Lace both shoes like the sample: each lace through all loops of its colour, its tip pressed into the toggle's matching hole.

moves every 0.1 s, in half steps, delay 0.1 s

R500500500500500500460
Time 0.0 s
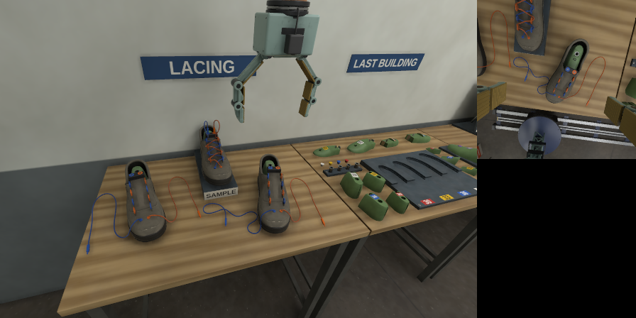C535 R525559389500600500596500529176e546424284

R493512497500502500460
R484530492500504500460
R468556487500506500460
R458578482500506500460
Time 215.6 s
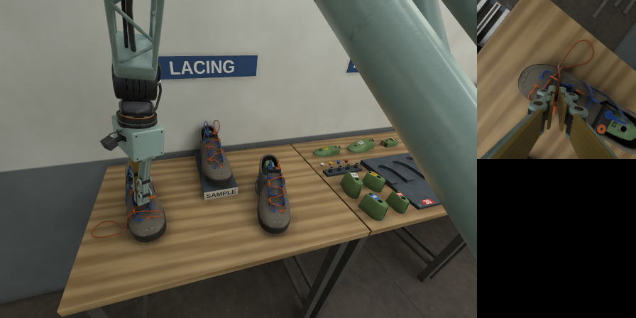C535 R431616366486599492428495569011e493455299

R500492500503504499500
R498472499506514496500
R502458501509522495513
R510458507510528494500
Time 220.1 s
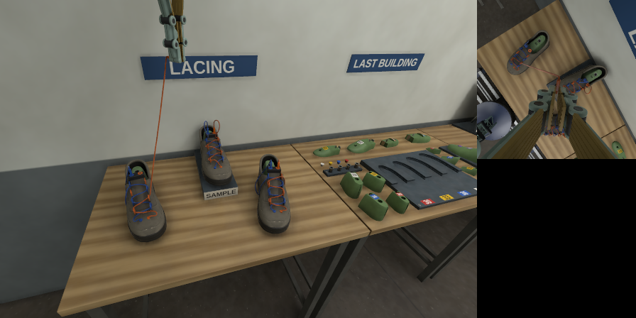C535 R459521406497600505539497592005e514441296

R502544487498524499500
R500588476500524500500
R498618468500526500500
R499636460500530500500
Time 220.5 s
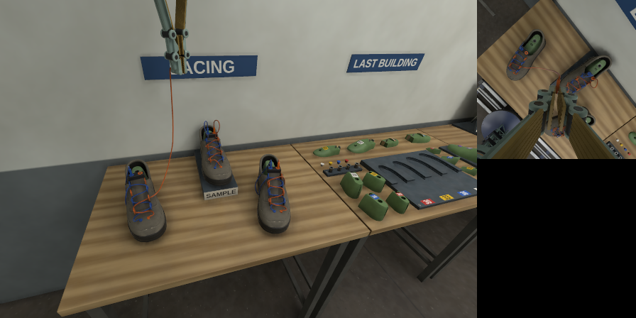C535 R459533403499600504554498584005e514441296

R501646456500534500500
R501650456498534499500
R501650456497534501500
R501652456497534501500
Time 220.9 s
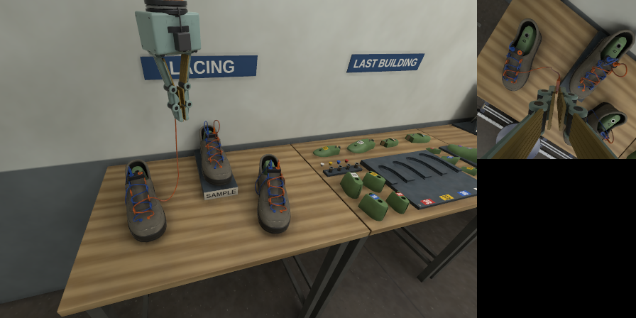C535 R460564395500600503573498568005e512440293

R501650456497534501500
R501646456499534502500
R501650456499534502500
R501648456499534502500
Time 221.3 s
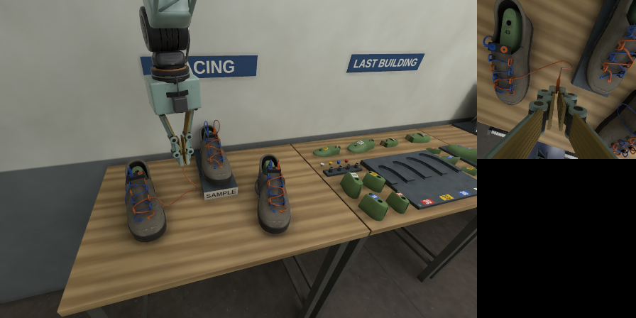C535 R460597385501600501588499547005e508446298

R501638456497532501500
R504620453497526501500
R506594450499518502500
R507568448502512501500
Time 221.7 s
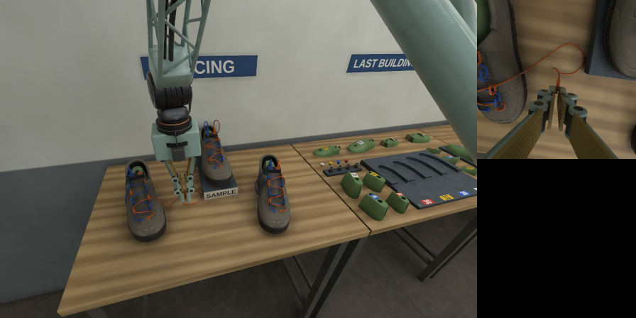C535 R460625376500600500596500527005e502455304

R511548445500508500500
R513538440
R515532441
R511524448
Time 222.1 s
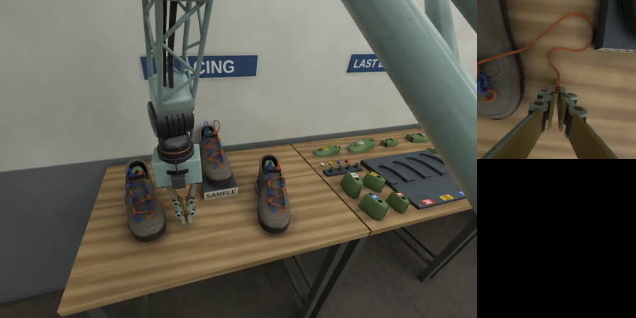C535 R463637362500600501598500522005e499456303

R508516464498500499510
R503508484498500499508
hold
hold
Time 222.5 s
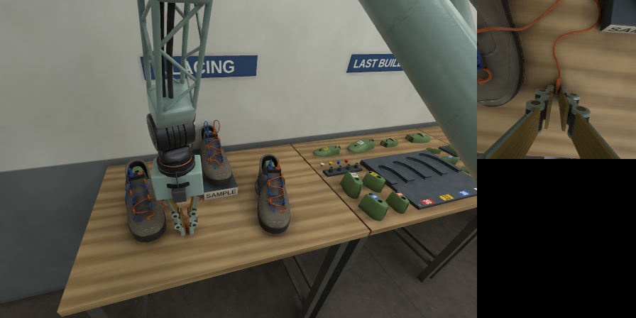C535 R464638357500600501598500522016e498455302

R498496504498500499518
R498484510
R496480522
R492486540
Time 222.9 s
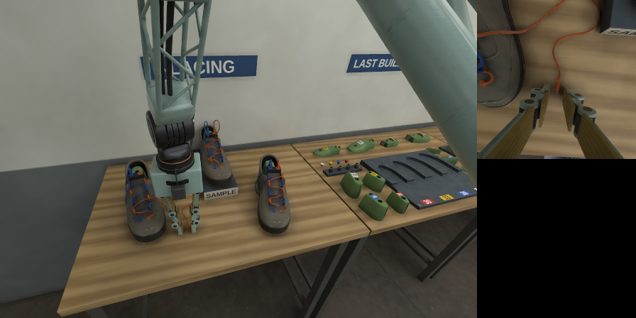C535 R464636360500600501598500522034e499455302

R488496548
R489498541
R493496528
hold
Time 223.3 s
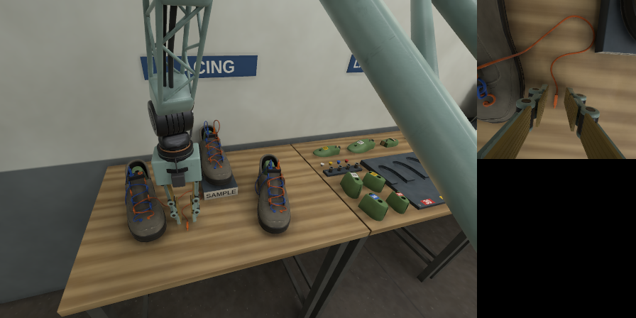C535 R462635368501600499598500522034e499458305

hold
hold
hold
R501510503500500500495
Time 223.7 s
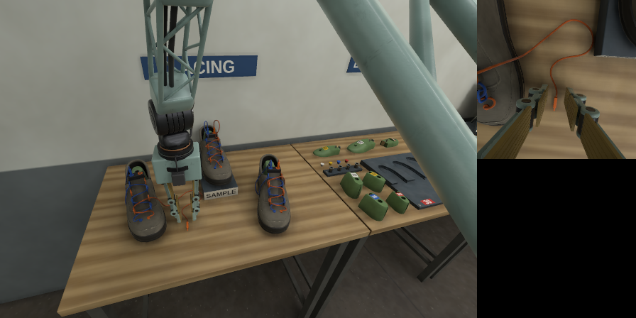C535 R462635368500600500598500522034e499458305

R501520503500498500500
R501522503
R500516500
R500506500500500500471
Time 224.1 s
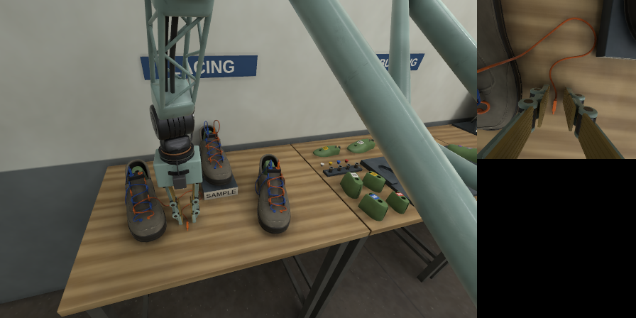C535 R462638369500600500597500523029e498460307

R500506500
hold
hold
hold
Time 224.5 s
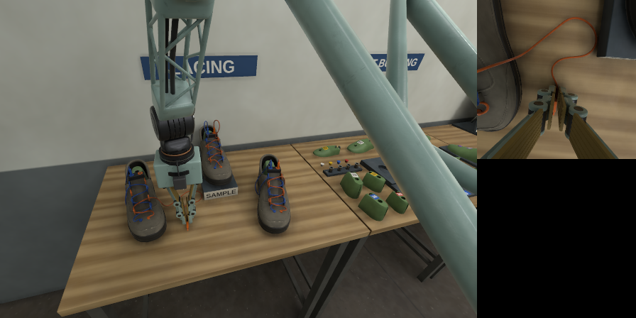C535 R462639369500600500597500523005e498461307

R500498500500502500500
R499476502502506501500
R497450501504512502500
R490430502508530502500
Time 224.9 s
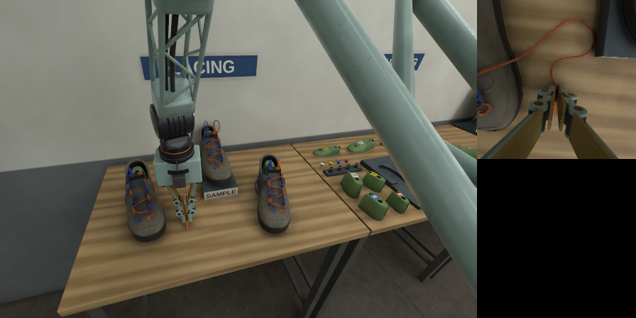C535 R462634369500600501598500518005e499457305

R483428503513550502500
R480434504513558500500
R480444504513556500500
R481454507514554498500
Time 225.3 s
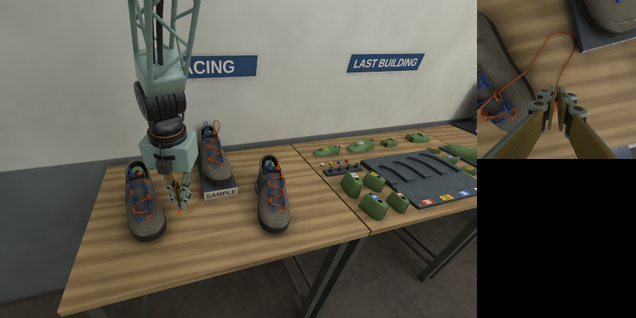C535 R458621369500600510599501485005e500449297

R482456505513552495500
R480456504513550495500
R480458506512550493500
R478458505512554493500
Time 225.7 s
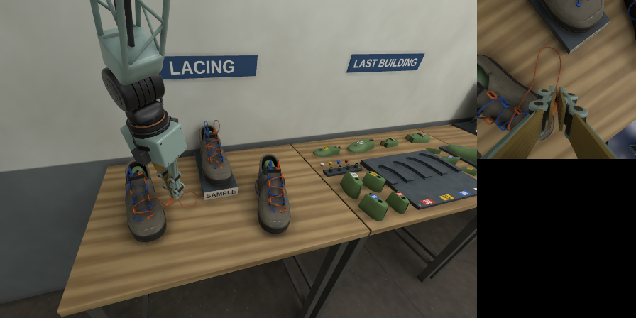C535 R455612370507598517586503449005e497445290

R475458506513558491500
R472458507513562486500
R468458507512566484500
R457468506510568483500
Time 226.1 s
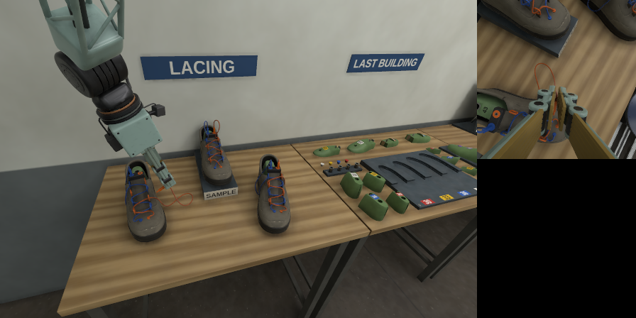C535 R449602372522596519556504417005e490446286

R450480503509566482500
R444506502505550485500
R444530498502532490500
R451540497503520495500
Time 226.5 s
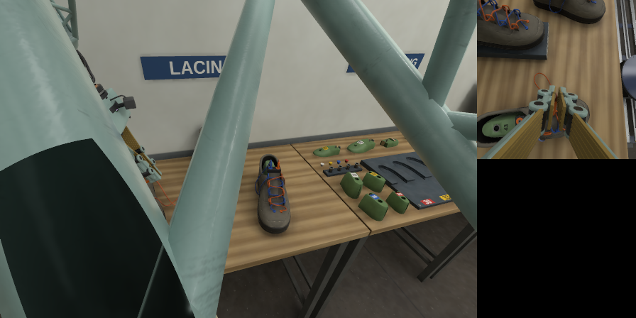C535 R438600372539591511518504402005e476459289

R461534497504512497500
R479520499503506499500
hold
hold
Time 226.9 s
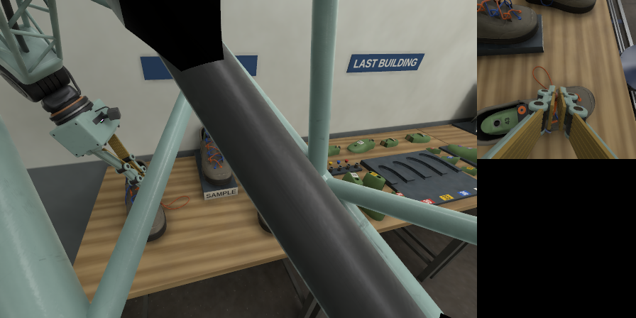C535 R432605372543590509510505401005e468470292

hold
R492510498499500502500
R484516497
R478518496499502502500
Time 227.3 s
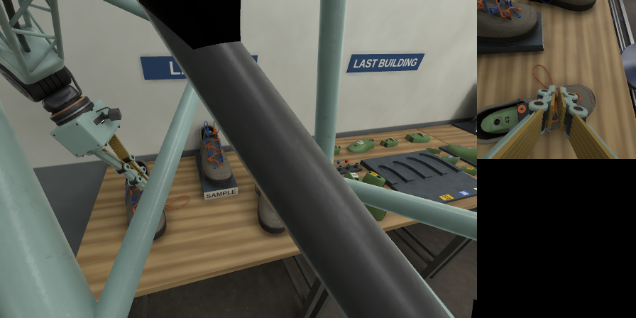C535 R431606371541591509510505401005e468470292

R478516496501502503500
R478516496502500505500
R479514497500498509500
R487510498498500519500
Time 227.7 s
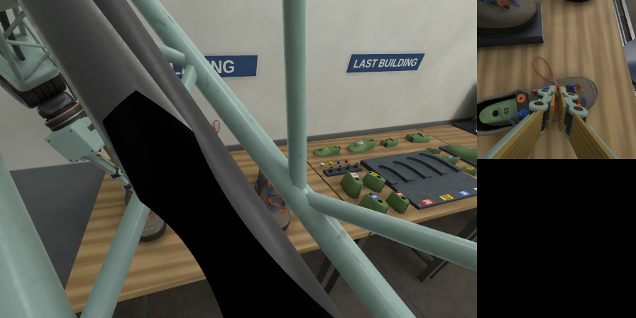C535 R425610371539592509509505401005e465473292

R496508500497500530500
R502506501496500536500
R504504502496500536500
R502502501497500525500
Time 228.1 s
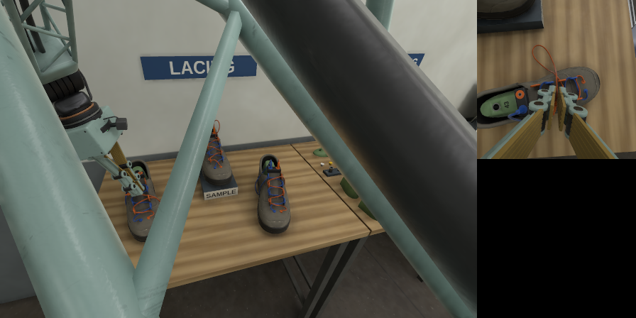C535 R425612371522597507508506401005e472466292

R502498501499500511510
R500500500500500500505
hold
hold
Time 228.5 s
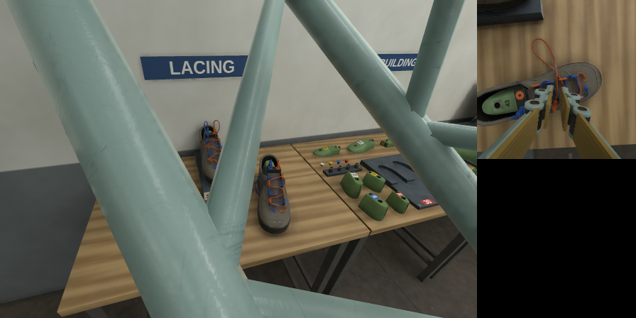C535 R425612371515599507508506400015e477461293

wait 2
R500496500
R500480500500490504500
R500464500500480509513
R493460497501474512500
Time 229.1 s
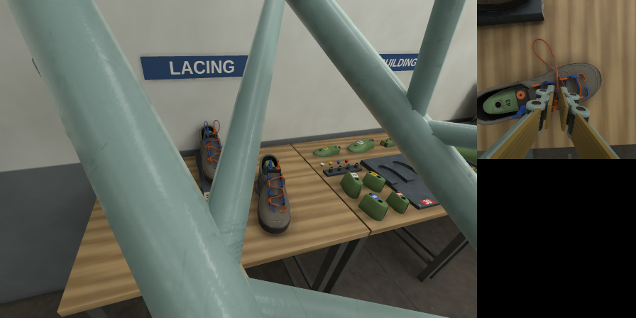C535 R425611371514599507511506401011e478460292

R480470495502472514500
R465484490500470513500
R457494488500472513500
R460512490499478511500
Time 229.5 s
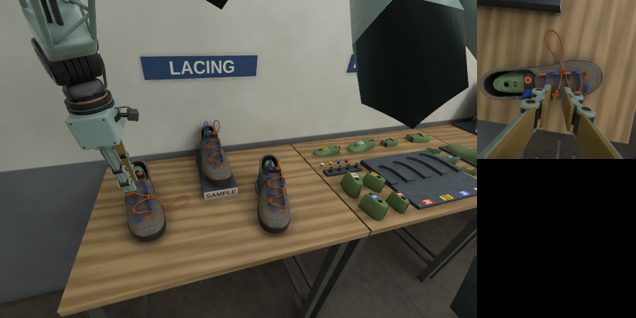C535 R421604369503599510530509405024e483453288

R474520494498484508500
R487530498499492506500
R497536501
R503532499499500502500
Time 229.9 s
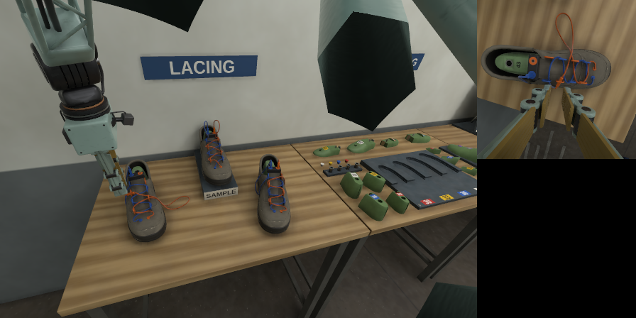C535 R415608368497599510541510409024e481454289

R502524501
R502514501
hold
hold
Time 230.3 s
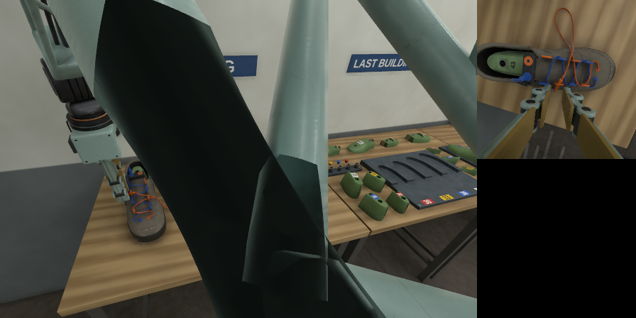C535 R415613368496599509541510409024e480457290

hold
R500500500500500500476
hold
hold
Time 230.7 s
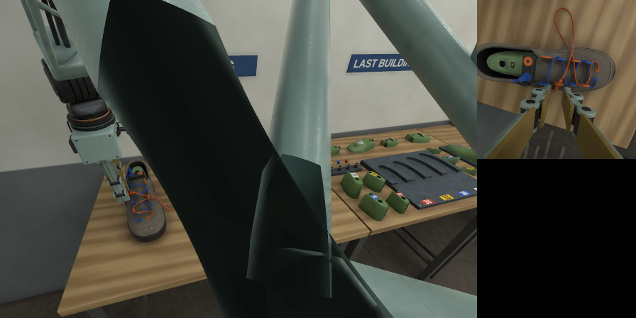C535 R416613368496599509541510409022e480456290

hold
hold
hold
R498500499
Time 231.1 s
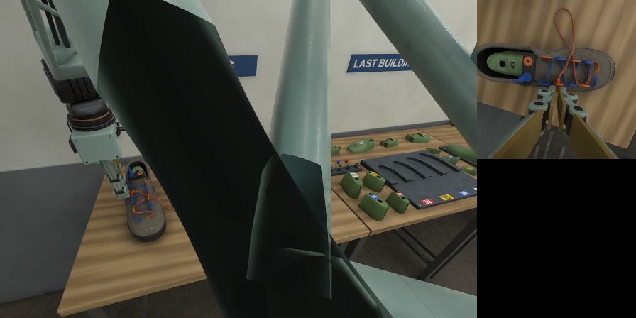C535 R416613368496599509541510409005e480456290

R482498491
R464496483
R453490478501498498500
R450478479500494500500
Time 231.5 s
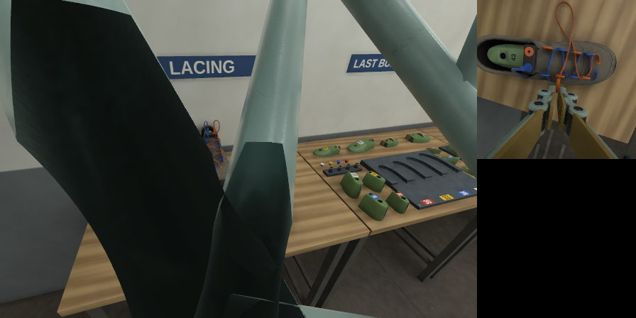C535 R411613366496599509541510409005e479457289

R458452487500488500500
R468424494500480500500
R473390501500472500500
R476368504500466500500
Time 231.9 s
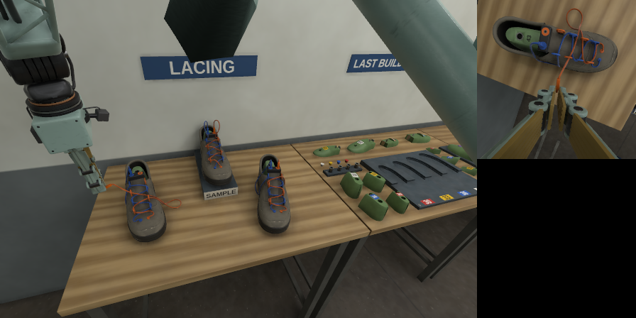C535 R402600363496599510551511415005e476455285

R476354504499462497500
R476350504499462497500
R475350506499462497500
R475350506501462498500
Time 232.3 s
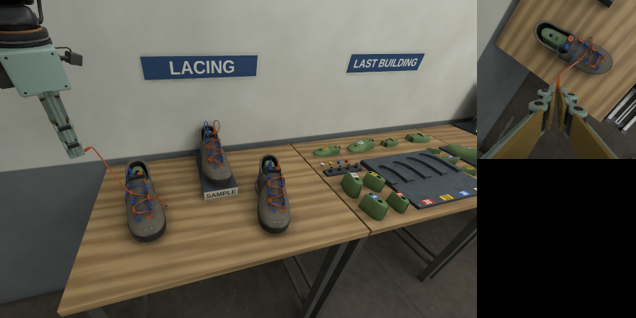C535 R397565364494599509575510435005e481445278

R475352506501462498500
R475358506501462498500
R480378506501466498500
R483406503501472498500
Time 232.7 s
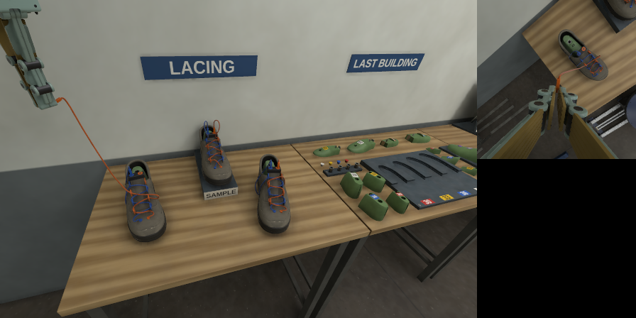C535 R392538365493599508589510455005e482443276

R488446501501476498500
R494488499499478497500
R503540495499480497500
R509580491498480499500
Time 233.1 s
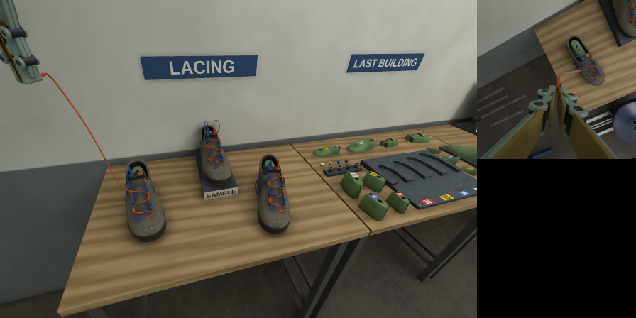C535 R390529365493599507595509472005e481445276

R513614486498476499500
R516634485496470498500
R518646482497468496500
R520648481497468496500
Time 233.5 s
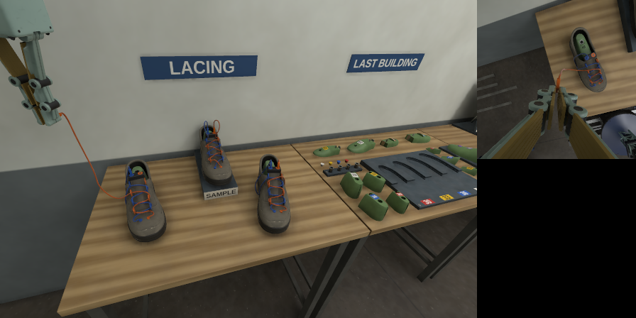C535 R393554362494600504599507491005e481445277

R520650481499468497500
R519652483499468497500
R520650481500468496500
R520648481500468496500
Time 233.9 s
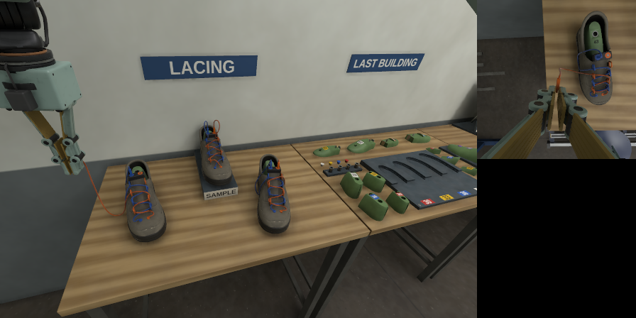C535 R397586358496600501599504515005e478451281

R518648482500468496500
R518644480499468497500
R521626475501472498500
R522602468501480498500
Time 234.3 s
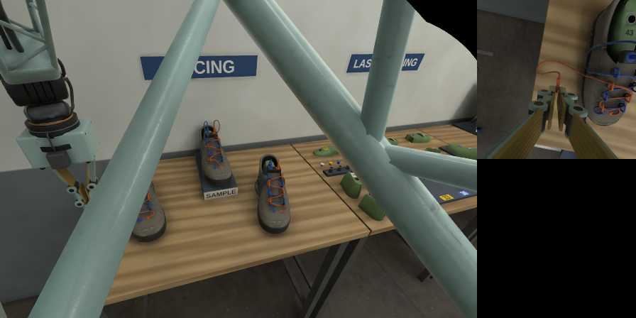C535 R401618354499600499593501538005e471462287

R522574462501488498500
R525556457501492498500
R528540449
R528532445500498500500
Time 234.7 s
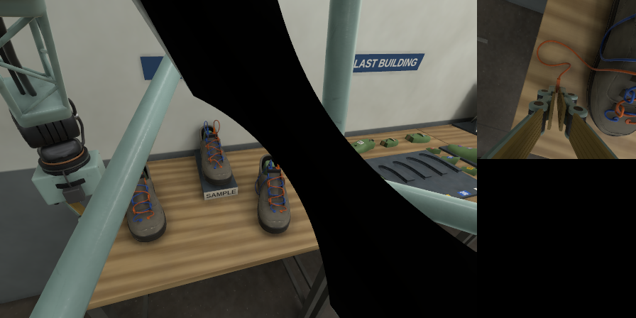C535 R407633345500600500589500546005e467466288

R525526452
R520518463498500499510
R509510480496500498508
R504504491
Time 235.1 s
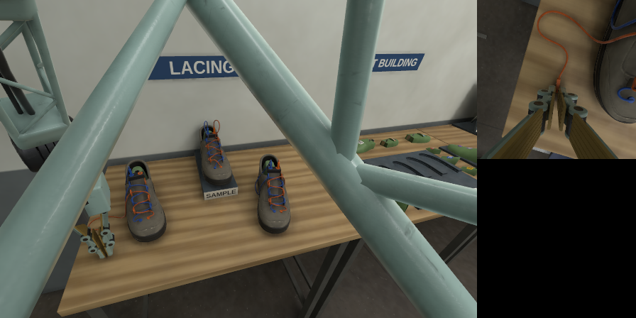C535 R412638336499600501589500546016e467463285

hold
R499498502498500499519
R497488507
R493480514
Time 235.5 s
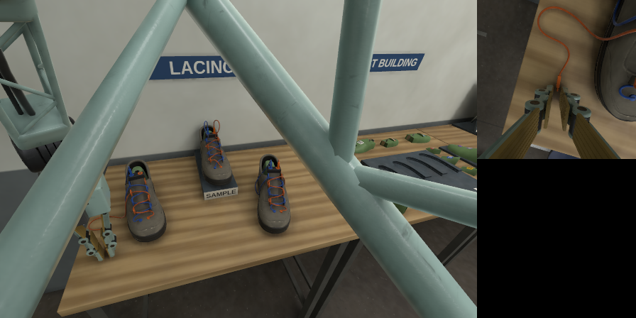C535 R411638336500600500589500546018e467463285

R485484531
R478492543
R478498543
R485498533
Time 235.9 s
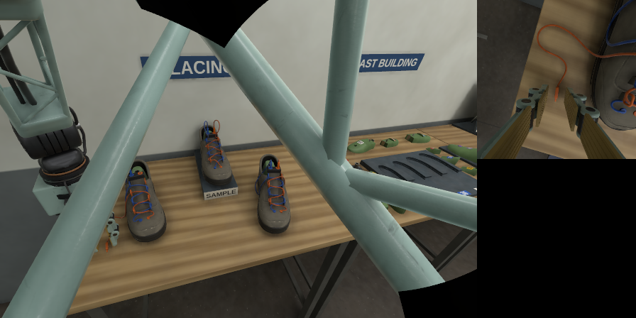C535 R408635343500600499589500546034e467465287

R492498516
hold
hold
hold
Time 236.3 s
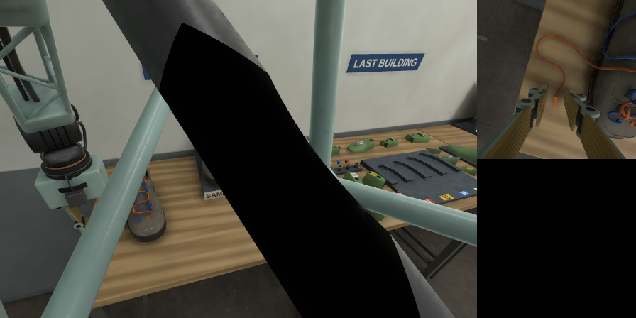C535 R406635346500600499589500546034e467468289

R497510505
R498520508
R498524508
R499516502500500500466
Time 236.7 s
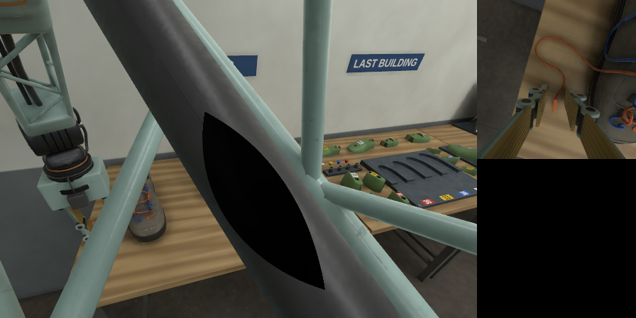C535 R406638347500600499589500546034e466469290

hold
R500506500
R500506500
hold
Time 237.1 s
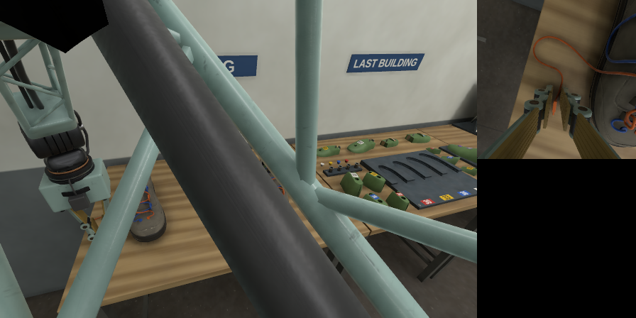C535 R406639347500600500589500546008e466470290

hold
R500498500
R500478500502496501500
R501454503504488502500
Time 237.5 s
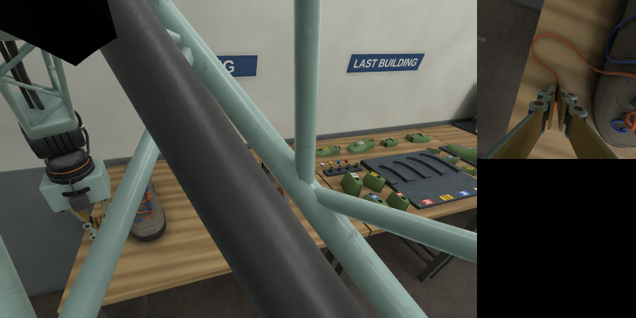C535 R406639347500600500588500547005e466470290

R503430508507468503500
R507426514510448502500
R508428517513438506500
R508438517512434508500
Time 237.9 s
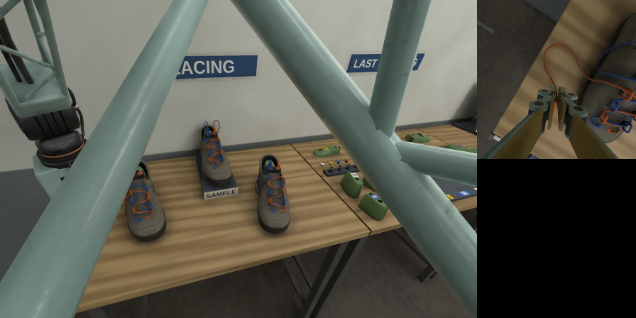C535 R407625349496600505572499570005e471461286

R508444517511436510500
R505450518509442509500
R508454517506446510500
R508460517504450511500
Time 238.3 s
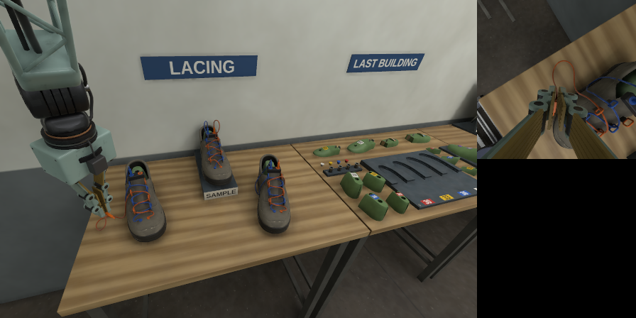C535 R408613353486599510534496594005e479451282

R508462517503450512500
R506464516503452512500
R506468516501452512500
R508468517501452512500
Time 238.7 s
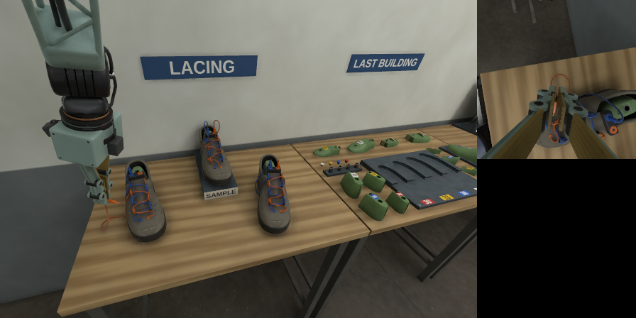C535 R410605356475597506499494600005e487446284

R508466520498450513500
R510464520498448514500
R514470527496442514500
R521476534495438515500
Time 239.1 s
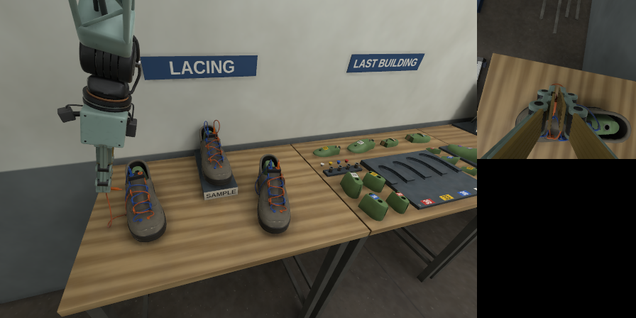C535 R412598360467594495463492592005e494445289

R527494541493442514500
R533520542492456512500
R532536540494472508500
R528538533497484505500
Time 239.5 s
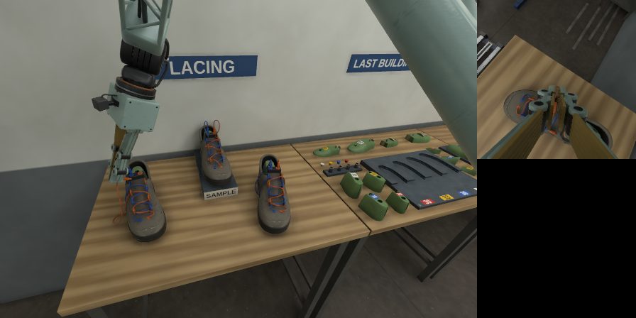C535 R417598369465591478432491573005e498454301

R520526523501490503500
R511512510
R503502504
R500500500501500498500
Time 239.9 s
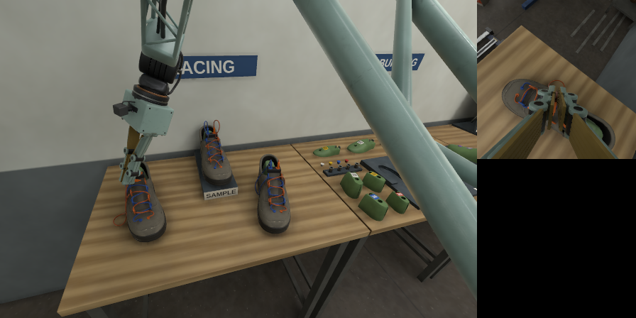C535 R421602373464590475428490568005e500461309

hold
hold
hold
R506508507502498501500
R512514512
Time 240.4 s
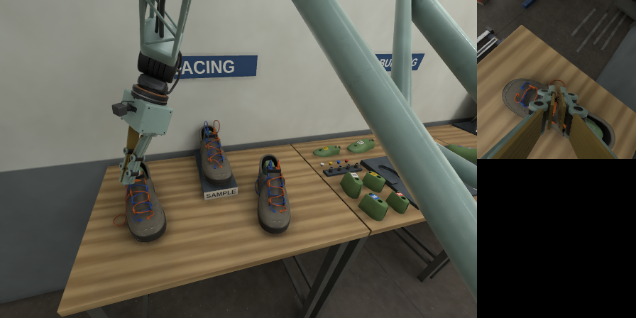C535 R421602373465590475427491568005e499461308

R515518516503498499500
R515516516
R515514516506500496500
R513512515507500494500
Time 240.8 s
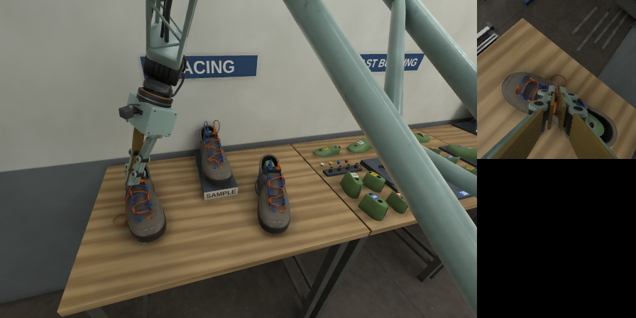C535 R424605376465590475426490567005e500463311

R507510508515500487500
R503510504523500480500
R499506497527500475500
R497504496526500477500
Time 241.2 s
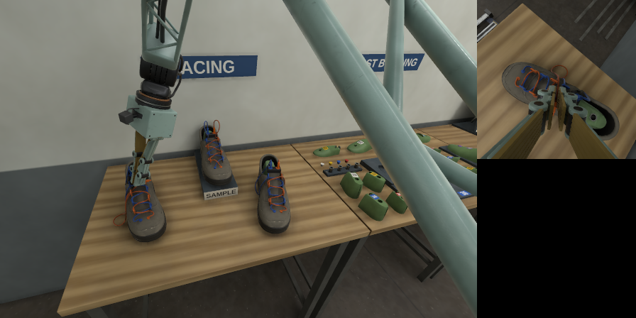C535 R425608378474595486425489566005e497459305

R496502498516500485500
R498500499508500493510
R500500500501500498505
hold
